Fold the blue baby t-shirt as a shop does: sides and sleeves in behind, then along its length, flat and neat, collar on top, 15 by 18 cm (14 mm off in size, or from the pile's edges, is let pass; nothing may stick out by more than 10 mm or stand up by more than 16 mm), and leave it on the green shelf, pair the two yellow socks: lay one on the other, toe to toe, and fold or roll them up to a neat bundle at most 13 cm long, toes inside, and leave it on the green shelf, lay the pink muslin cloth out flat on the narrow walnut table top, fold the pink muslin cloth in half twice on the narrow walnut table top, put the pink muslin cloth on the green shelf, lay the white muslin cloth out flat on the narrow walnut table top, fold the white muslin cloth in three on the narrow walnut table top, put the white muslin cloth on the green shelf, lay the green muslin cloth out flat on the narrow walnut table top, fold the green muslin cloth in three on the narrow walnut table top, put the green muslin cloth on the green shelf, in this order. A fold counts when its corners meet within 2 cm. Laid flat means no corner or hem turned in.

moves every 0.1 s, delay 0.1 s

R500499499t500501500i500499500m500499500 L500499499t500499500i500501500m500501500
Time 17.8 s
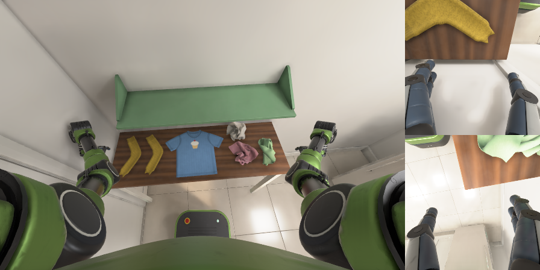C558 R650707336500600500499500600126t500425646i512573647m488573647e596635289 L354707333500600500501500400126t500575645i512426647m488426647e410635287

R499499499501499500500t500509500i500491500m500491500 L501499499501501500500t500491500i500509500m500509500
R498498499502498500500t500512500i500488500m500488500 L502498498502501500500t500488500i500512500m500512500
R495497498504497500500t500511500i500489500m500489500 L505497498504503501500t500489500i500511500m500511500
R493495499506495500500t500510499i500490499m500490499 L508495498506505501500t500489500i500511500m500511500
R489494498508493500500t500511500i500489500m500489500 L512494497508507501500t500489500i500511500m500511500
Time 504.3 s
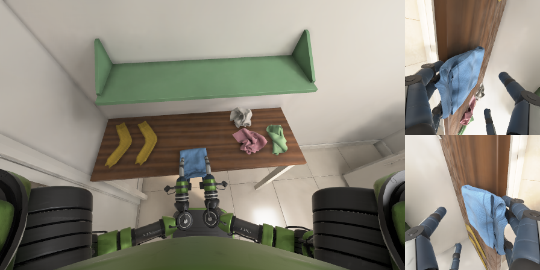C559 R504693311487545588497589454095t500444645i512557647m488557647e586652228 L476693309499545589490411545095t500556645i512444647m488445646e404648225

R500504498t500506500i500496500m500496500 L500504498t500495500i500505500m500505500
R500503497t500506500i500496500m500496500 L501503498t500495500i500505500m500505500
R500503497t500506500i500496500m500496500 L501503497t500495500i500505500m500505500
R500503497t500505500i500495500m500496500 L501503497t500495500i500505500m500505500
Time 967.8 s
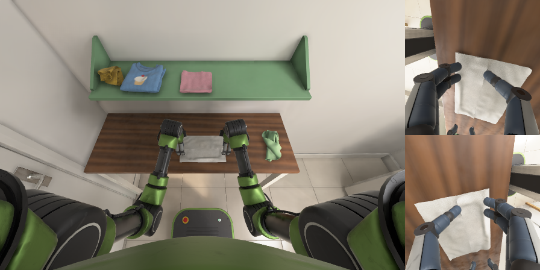C559 R528689340493598482495482402040t500471646i512528646m488528647e550657252 L469690340507598482496519598040t500529645i512472646m488472647e445657253

R494500478505500500500 L503501479505500500500
R494502479504500500500 L502503480504500500500
R495504482503500500500 L502504482504500500500
R496504484503500500500 L501504484
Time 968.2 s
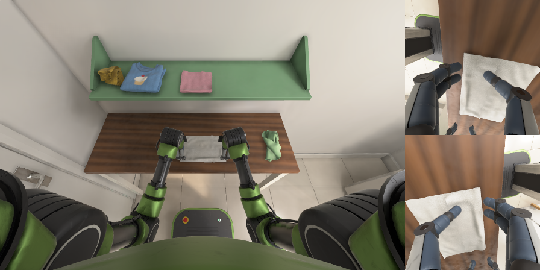C559 R526690334493599487495487401040t500471646i512528646m488528647e552657244 L470690334507599487496513599040t500529645i512472646m488472647e443657244

R497504488 L501503489
R498503491 L500503492501500500500
R499502495501500500500 L501502495501500500500
hold
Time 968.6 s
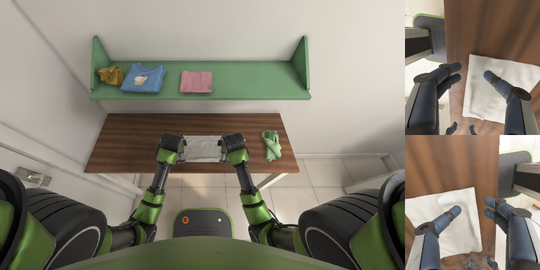C559 R525691331493599489495489401040t500471646i512528646m488528647e554657240 L470692331507599489495511599040t500529645i512472646m488472647e442657241

hold
hold
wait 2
R500501498 L500500499
R500502497 L500502498
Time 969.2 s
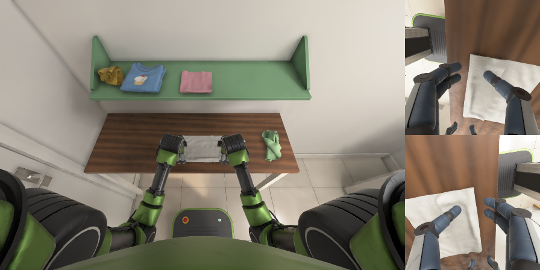C559 R525692331493599490495489401040t500471646i512528646m488528647e554657240 L470692331507599489495511599040t500529645i512472646m488472647e441657240

R499505496 L501504496
R499507495 L501507495
R499509495 L502510494
R500512494 L502512493
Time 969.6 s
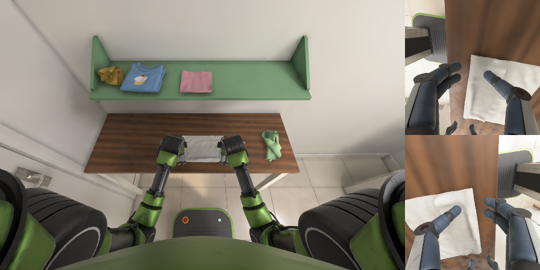C559 R525694329493599489495489401040t500471646i512528646m488528647e554657238 L471694330507599489495511599040t500529645i512472646m488472647e441657239

R500513495 L501514494
R500515495 L501515494
R500514496 L500514496
R500512497 L500511498
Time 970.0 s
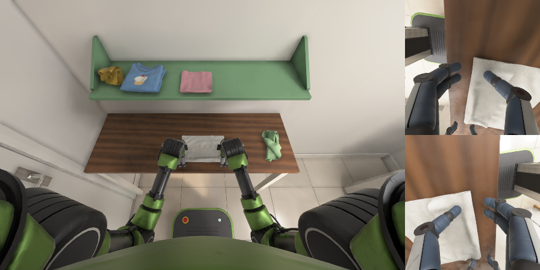C559 R525698328493599489495489401040t500471646i512528646m488528647e555657236 L471698328507599489495511599040t500529645i512472646m488472647e440657237

R500508498 L500508499
R500506499 L500506499
hold
Lt500501501
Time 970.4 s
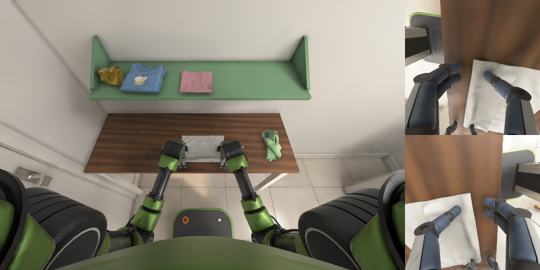C559 R525700328493599490495490401039t500471645i512528646m488528647e555657236 L471700328507599490495511599039t500528645i512472646m488472647e440657236

hold
hold
R500502497 L500503497
R500502495 L500503495t500502501
R500502492 L500503492
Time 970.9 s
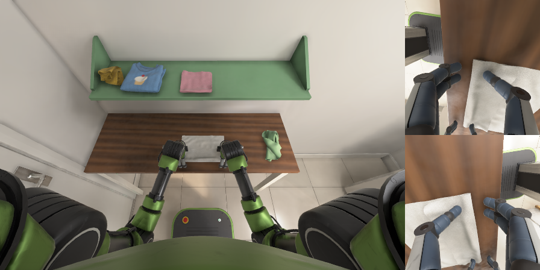C559 R525700328493599490495490401039t500471645i512528646m488528647e555657235 L471700329507599490495510599039t500528645i512472646m488472647e440657236

R500502489 L500503488t500502501
R500502486500500500500 L500503485499500500500
R500502483 L499503482
R500502481 L499503480500500500500
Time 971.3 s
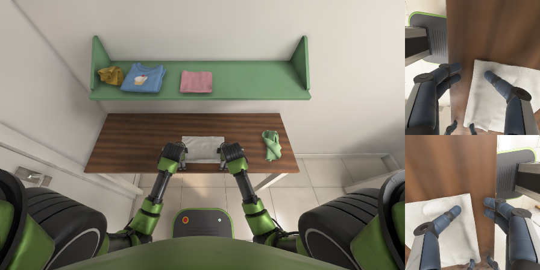C559 R525700324493599491495491401040t500471645i512528646m488528647e557657232 L471700325507599491495509599041t500530646i512472646m488472647e439657233

R500502480 L499503479
R500502480500500500500 L500503479t500499500
R500502480501500500500 L500504480500500500500
R500503481504500500500 L500504480504500500500t500498500
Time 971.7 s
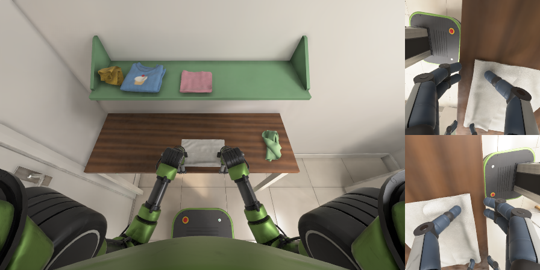C559 R525700319493599492495492400040t500471645i512528646m488528647e559656227 L471700320508599492495508600041t500530646i512472646m488472647e436656227

R500504481508501500500t500501501 L500505481508500500500
R500505482512501500500 L500506481512499500500
R500506482515501500500 L500507482514499500500
R501507484516501500500 L500507483515499500500
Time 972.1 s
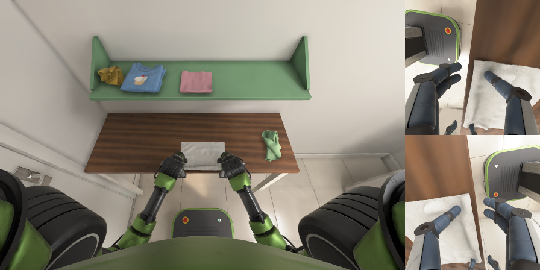C559 R525701314493600504494503400040t500470646i512528646m488528647e565653217 L471701315507600504494496600041t500530646i512472646m488472647e430653218

R500507485516500500500t500502500 L500508485516500500500t500498500
R500507486516500500500 L499508486516500500500
R500507487516500500500 L499508487516500500500t500497500
R500506488516500500500t500503499 L500507488515500500500
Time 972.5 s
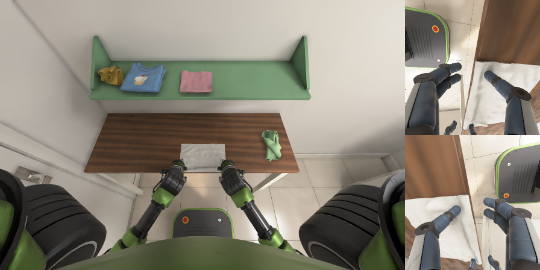C559 R525703311493597522494522403041t500470646i512528646m488528647e575648210 L471703311507597522494478597041t500530646i512472646m488472647e420648210

R500506490514500500500 L500506489514500500500
R500505492512500500500 L500506491512500500500t500496500
R500504494510500500500 L500505493510500500500
R500503495508500500500 L500504495507500500500
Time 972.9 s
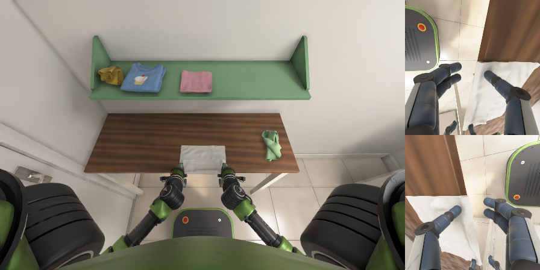C559 R525704308493593537493537407039t500471646i512528646m488528647e584645208 L471704309507592537494463593041t500530646i512472646m488472647e411645209

R499502497506500500500 L500503497505500500500t500496499
L500503498
R500501499
hold
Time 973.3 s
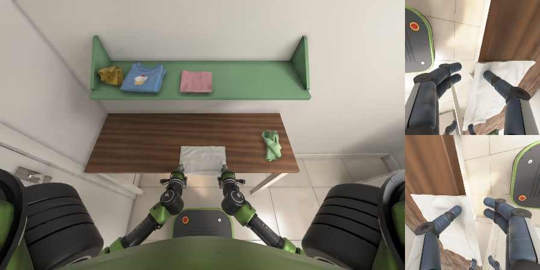C559 R525704308493591541493540409039t500472645i512528646m488528647e587644209 L471704308507591541494460591039t500529646i512472646m488472647e409644209

hold
hold
R500500500501500500500t500503500i500498500m500498500 L500502499501500500500i500501500m500502500
R500500500502500500500t500506499i500496499m500495499 L499502499502500500500t500494498i500504499m500504499
R501500499504500500500t500501500i500499500m500499500 L499501499504500500500t500498500i500501500m500501500
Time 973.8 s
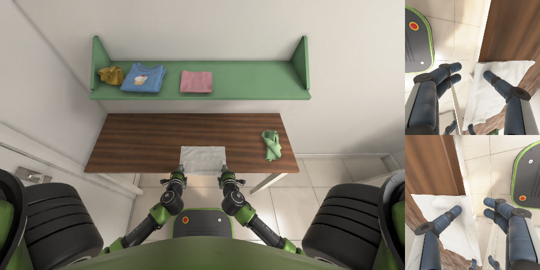C559 R525704308493591541493541409037t500473645i512527646m488527647e587644209 L471704308507591542494459591039t500528645i512473646m488473647e408644209

R501501499506500500500t500499500 L498501499506500500500t500499500
R501501499509500500500 L498501499509500500500t500501501
R501500499512500500500t500498500 L498501499511500500500
R501500499514500499500 L499501499514500501500
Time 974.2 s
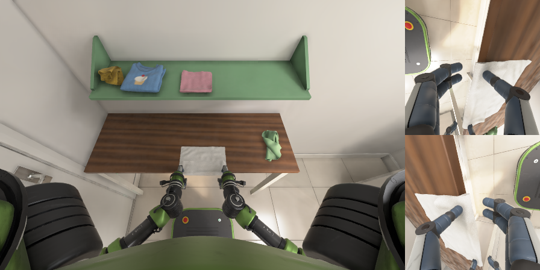C559 R525704308493588548493547412036t500473645i512526646m488526647e591643211 L470704308507588548494452588037t500527645i512474646m488474646e404643211

R501500499516500499500 L499501499516500501500
R500501500517500500500 L500501499517500500500
R500502500518500500500 L500501499517500500500
R500503500518500500500 L501502500518500500500
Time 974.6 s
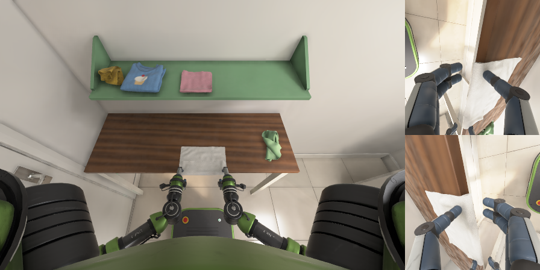C559 R526704308494578562494561421037t500472645i512527646m488526647e596642216 L470705308506578562494439579037t500528646i512474646m488473646e399642217

R500503500518500500500 L501503500518500500500
R500503500518500500500 L501503501518500500500
R500503501517500500500 L500503501517499499500
R499502504517500500500 L500502504517499499500
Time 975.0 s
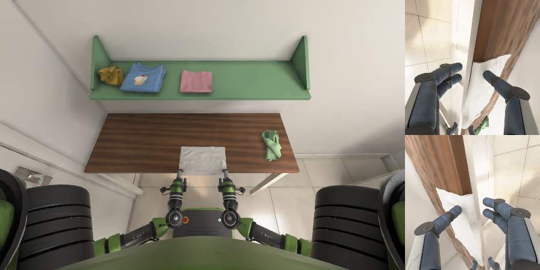C559 R526705308494565576494576435037t500472645i512527646m488526647e598644224 L470705308506565576494424565037t500528646i512474646m488473646e397644224

R499501507517501501500 L500501507517499499500
R499500509517501501500 L500500509517500500500
R500498509515501500500 L500498509515500500500
R500494507 L501494507
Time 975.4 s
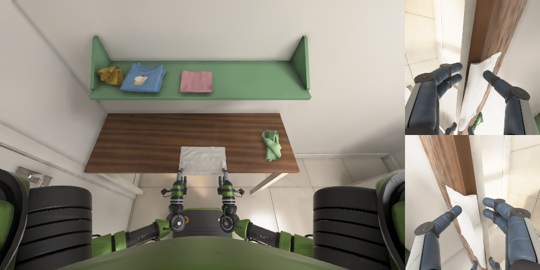C559 R525705311494548588493587452037t500472645i512527646m488526647e594646226 L470705311506548588493413548037t500528646i512474646m488473646e401646226

R500489503504500500500 L500489503
R500487501500500500500 L500487501500500500500
R500488500498500500500 L500488500
R500491500 L500491500498500500500
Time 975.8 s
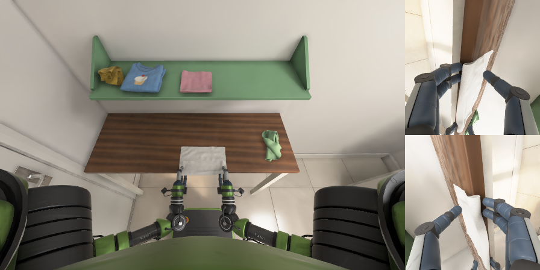C559 R525702312495545589493589455037t500472645i512527646m488526647e594646225 L470702312506545589493411545037t500528646i512474646m488473646e401646225

R500493500 L500493500498500500500
R500496500499500500500
hold
hold
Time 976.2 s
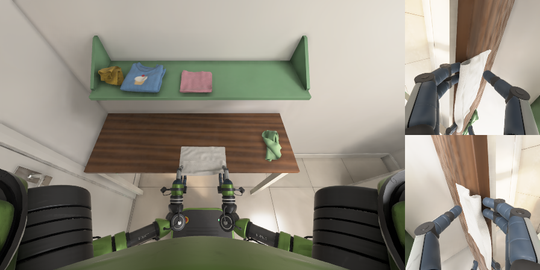C559 R525700312495547588493588453037t500472645i512527646m488526647e595645225 L470700312506547588493412547037t500528646i512474646m488473646e400645225

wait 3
R500500500
hold
hold
R500502499 L500501499t500495500i500505500m500505500
R499504498501500500500
R498506496502500500500 L500503498t500495500
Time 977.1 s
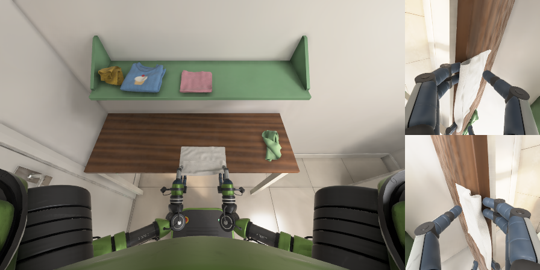C559 R525700312495547588493588453037t500472645i512527646m488526647e595646225 L470700312506547588493412547031t500525646i512477646m488476647e400645225

R497509495503500500500 L500503498t500495500i500505500m500505500
R493512495503500500500 L500504498t500495500i500504500m500505500
R488515496504500500500 L500503498t500495500i500504500m500505500
R482514497505500500500 L501503498t500495500i500505500m500505500
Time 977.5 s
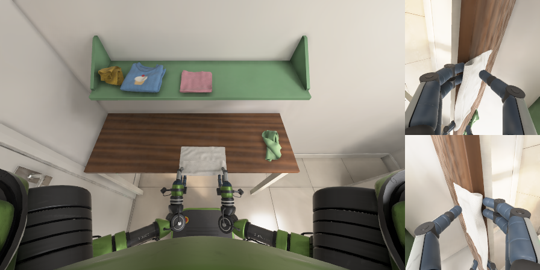C559 R524704310495543590493590456037t500472645i512527646m488526647e593647229 L470701311506547588493412547021t500519646i512481646m488482647e400646226

R477511499505500500500 L501503498t500495500m500505500
R473507501504500500500 L501504498t500495500i500505500m500505500
R472504502503500500500 L500504497t500495500i500505500m500505500
R473502503502500500500 L500504497t500495500i500505500m500505500
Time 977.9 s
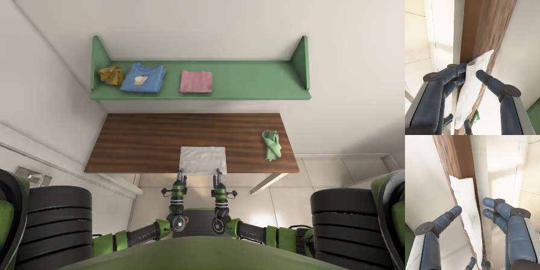C559 R516707311495539592493592461037t500472645i512527646m488526647e585651235 L471703311506547588493412547010t500513646i512486646m488487647e400646227

R476500503502500500500 L500504497t500495500i500505500m500505500
R479498503 L500504497t500494500i500505500m500505500
R483497503 Lt500494500i500505500m500505500
R488497502 L500503498t500494500i500505500m500505500
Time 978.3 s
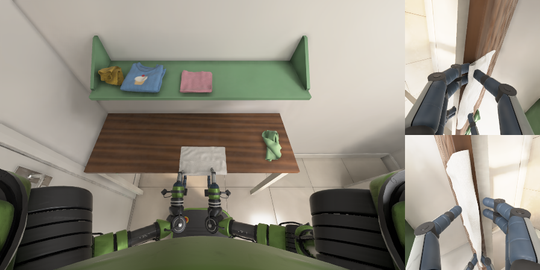C559 R509706312495537593493592463037t500472645i512527646m488526647e580653237 L471704310506547588493412547000t500508646i512491647m488492647e400646228

R491497501 Li500506500m500505500
Lt500498499m500506500
Li500508498m500506499
Lt500490496i500507497m500505498
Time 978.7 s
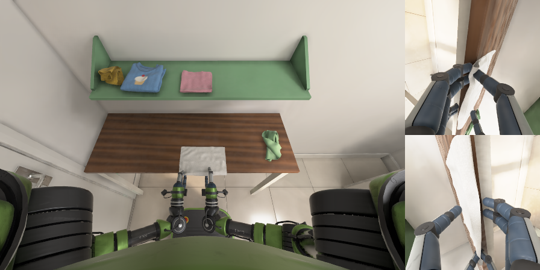C559 R506706312495537593493592463037t500472645i512527646m488526647e578654237 L471704310506546588493412547000t500510647i512494648m488496648e400646229

Lt500481491i500512494m500511494
Lt500473485i500518490m500516490
L500502500t500471484i500519489m500518490
Lt500472484
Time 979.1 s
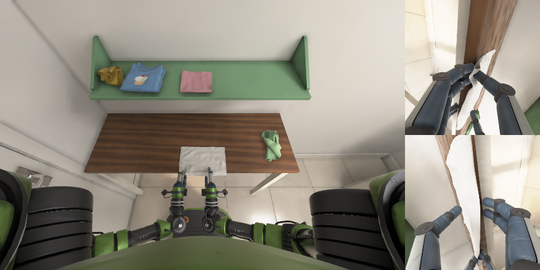C559 R506706312495537593493592463037t500472645i512527646m488526647e578654237 L471704310506546589493412546000t500508646i512496646m488497646e400646229

hold
R500499500 L499503499
R500498500 Li500517491
R500495500 L499502498
R500493500
R501491500499500500500 L499501497
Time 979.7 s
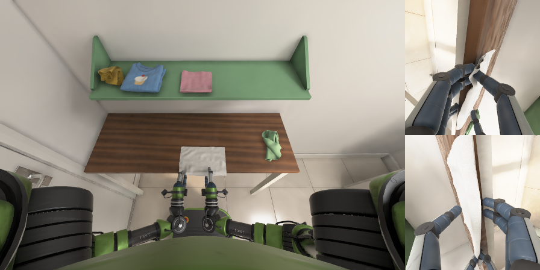C559 R506705312495537593493592462037t500472645i512527646m488526647e579654237 L471703310506546589493412546000t500508646i512496646m488497646e400646229

R502489500497500500500
R504487500495500500500
R507487500493500500500 Lt500474485
R511490500494500500500
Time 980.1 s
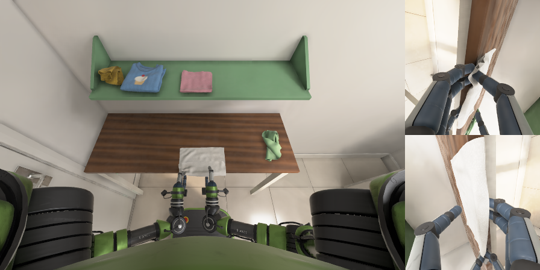C559 R507701312495541591493591458037t500472645i512527646m488526647e582652236 L471704309506547588493412547000t500507646i512496646m488497646e400646230

R513493500495500500500
R515496500
R515498501498500500500
R516500501
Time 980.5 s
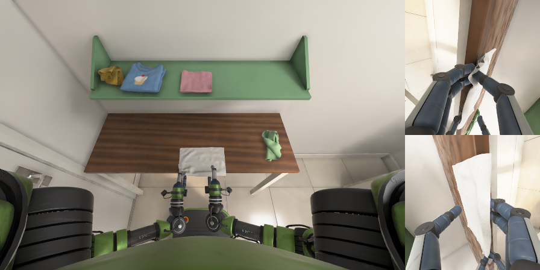C559 R512700312495546589493588454037t500472645i512527646m488526647e587650233 L470704309506547588493412547000t500507646i512496646m488497646e400646230

R516500501499500500500
R516500500
R517500500
R517500499
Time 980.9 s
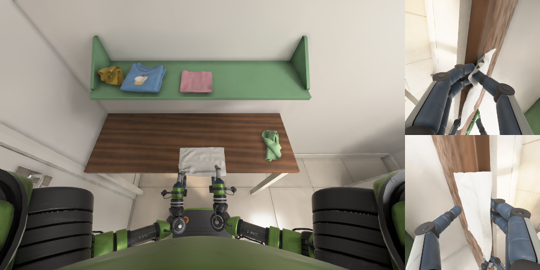C559 R517700312495547588493588453037t500472645i512527646m488526647e590649230 L471704309506547588493412547000t500507646i512496646m488497646e400646230

R516500499
R515500499
R514500500
R513500500
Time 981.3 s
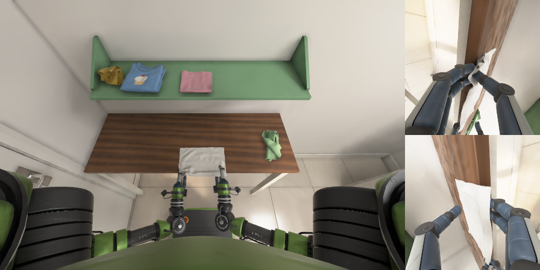C559 R522700312495547588493588453037t500472645i512527646m488526647e593647227 L470704309506547588493412547000t500507646i512496646m488497646e400646230

R510500500
R507500500
R505500500
hold
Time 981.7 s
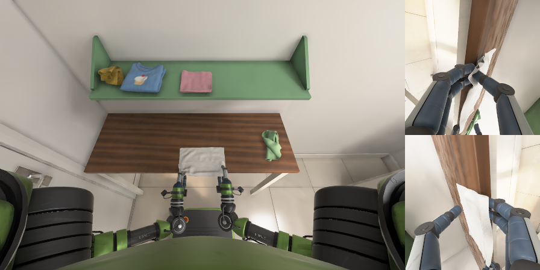C559 R524700312495546588493588453037t500472645i512527646m488526647e594646225 L470704309506547588493412547000t500507646i512496646m488497646e400646230

R502500499
hold
hold
hold
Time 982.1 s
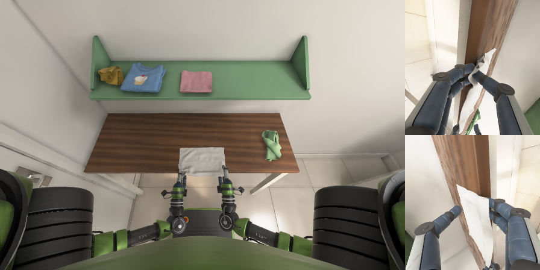C559 R525700312495546588493588453037t500472645i512527646m488526647e594646225 L471704309506547588493412547000t500507646i512496646m488497646e400646230

R498500498t500503500i500497500m500497500
R497500497t500504500i500495500m500495500
R497501496t500504500
R498502497t500504500i500495500m500495500
R499503497t500504500i500495500m500495500
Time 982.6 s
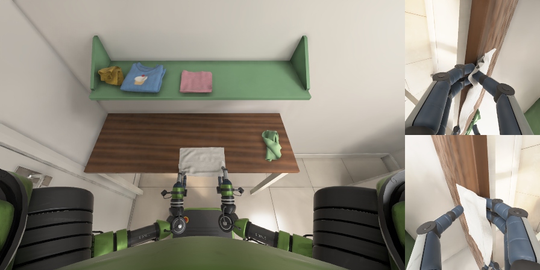C559 R524700311495546588493588453028t500476645i512522646m488521647e595646227 L470704309506547588493412547000t500507646i512496646m488497646e400646230

R499504498t500504500m500495500
R500504498t500504500i500495500m500495500
R500504498t500504500i500495500m500495500
R500503497t500504500m500495500
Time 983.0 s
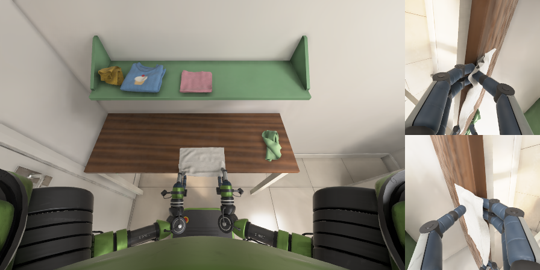C559 R524701311495546588493588453017t500481645i512516646m488515647e595646228 L470704309506547588493412547000t500507646i512496646m488497646e400646230

R500503497t500504500i500495500m500495500
R499503497t500504500i500495500m500495500
R500504498t500504500i500495500m500495500
R499504498t500504500i500495500m500495500
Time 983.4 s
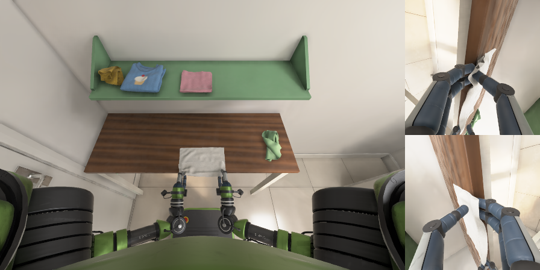C559 R524702310495546588493588453008t500485645i512511647m488510647e595646229 L470704309506547588493412547000t500507646i512496646m488497646e400646230

R500504498t500504500i500495500m500495500
Rt500504500i500495500m500495500
R500501498t500504500i500495500m500494500
Rt500504500i500495500m500494500
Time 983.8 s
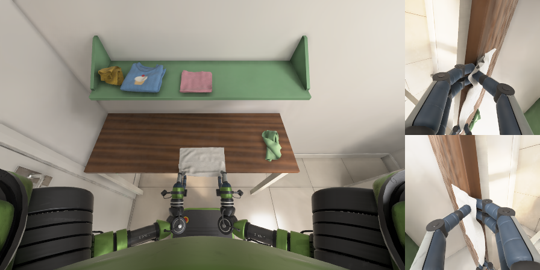C559 R524703309495546588493588453000t500490645i512506647m488505647e595647230 L470704309506547588493412547000t500507646i512496646m488497646e400646230

Rt500504500i500495500
R500500500t500505500i500495500
Rt500506500
Rt500506497i500495497m500493497
Rt500515492i500487493m500486493
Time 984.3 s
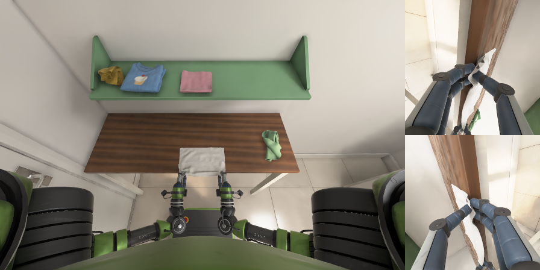C559 R524704309495546588493588453000t500492647i512504648m488504648e595647230 L470704309506547588493412547000t500507646i512496646m488497646e400646230

Rt500523486i500480489m500480489
R500499500499500500500t500525485i500479489m500479488 L500499501499500500500
R500498500497500500500 L500498501498500500500
R501496501495500500500t500524486 L499496501495500500500
R501494502493500501500 L499494502493500500500
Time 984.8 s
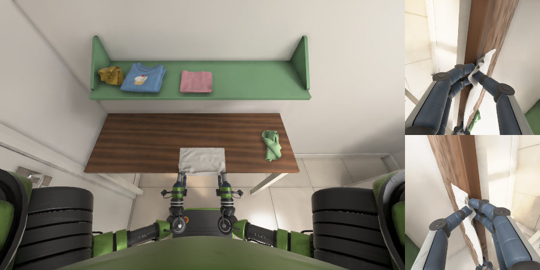C559 R524703309495549587493587451000t500493645i512502647m488502647e595646229 L470703309506549587493413549000t500507646i512496646m488497646e399646229

R501492502491500501500 L499492503491500500500
R501490503489500501500 L499490504489500499500
R501488504487500501500 L499488504487500499500
R501487506485500501500 L498486505485500499500
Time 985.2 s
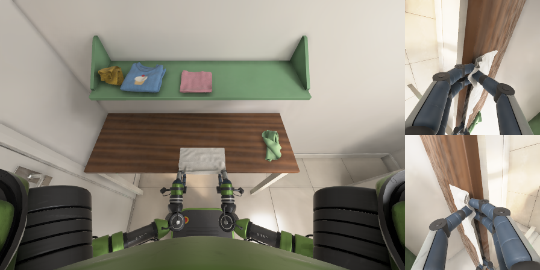C559 R524701310494558581492581442000t500493645i512502647m488502647e597644224 L470701310506558581492419559000t500507646i512496646m488497646e398644223

R501485508484500500500 L499484507484500500500
R500484509483499500500 L499484509483500500500
R500484510483499500500 L500483510483500500500
R500484511483499500500 L500483512483501500500
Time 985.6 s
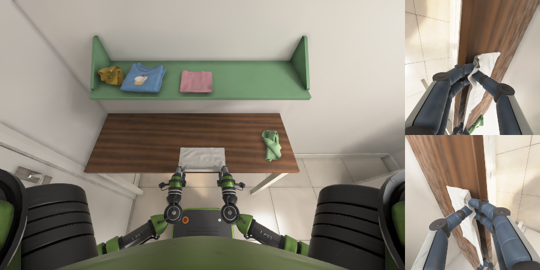C559 R524697313494572569492569428000t500493645i512502647m488502647e594643215 L470697313506572569492432573000t500507646i512496646m488497646e401643214

R500484512484499500500 L500483513484501500500
R500484513484499500500 L500484513484501500500
R500485514484499501500 L500485513484501500500
R500485514484499501500 L500486513484501500500
